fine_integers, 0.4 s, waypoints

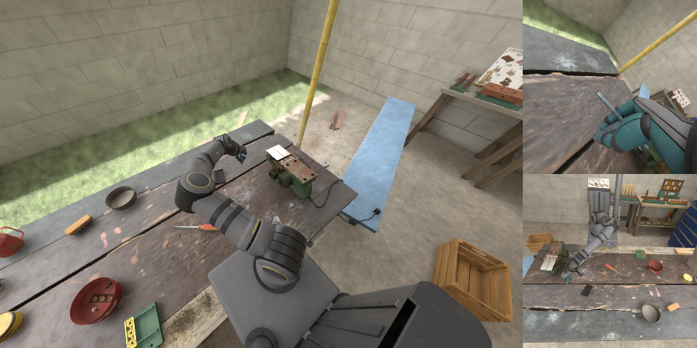R 557 -195 891, -6 0 -100, 32 -95 -2, 3, tips 13 31 104, 20 48 106, 6 47 105. Base. Head -38 52. Camera 0 112 1560, 49 -39 -78, -62 -78 0
55738,-19498,89107,-30866,-5045,907,310,1280,3135,10442,2020,4755,10552,563,4656,10502,0,0,0,-6689,8994

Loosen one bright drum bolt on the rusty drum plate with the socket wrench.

47719,-26224,98266,-30378,1977,3361,5,1440,4210,10136,1858,4123,10337,520,4343,10380,18,-3,1,-6675,8993
